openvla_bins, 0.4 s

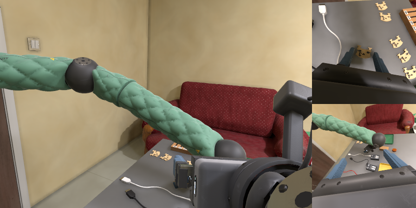R 94 92 283, 1 11 99, 100 6 -2, 110. L 94 253 632, -42 57 70, 81 -12 58, 56. Camera 412, 3 -97 -24

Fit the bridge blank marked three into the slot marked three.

128 128 128 128 128 128 255 128 128 128 128 128 128 97
